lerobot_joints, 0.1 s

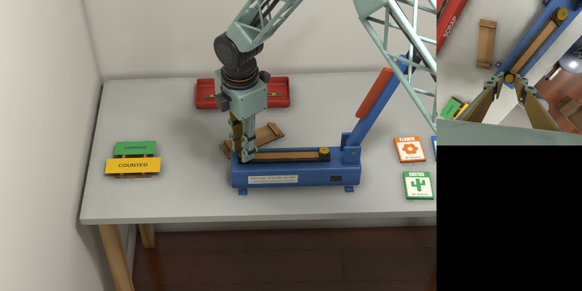R joints 46 45 102 0 33 -76, 577 -559 115, 0 0 -100, -51 86 0, 32. Torso joints 165. Base. Camera 553 740 1486, 5 -69 -72, -100 -1 -5
{"j1.pos": 45.6, "j2.pos": 44.8, "j3.pos": 102.2, "j4.pos": -0.1, "j5.pos": 33.1, "j6.pos": -76.3, "grip.pos": 18, "t1.pos": 165.2, "forward.pos": 0.0, "left.pos": 0.0, "turn_left.pos": 0.0}

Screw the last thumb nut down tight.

{"j1.pos": 45.6, "j2.pos": 44.8, "j3.pos": 102.2, "j4.pos": -0.1, "j5.pos": 33.1, "j6.pos": -76.1, "grip.pos": 9, "t1.pos": 165.2, "forward.pos": -0.2, "left.pos": -0.1, "turn_left.pos": 0.0}
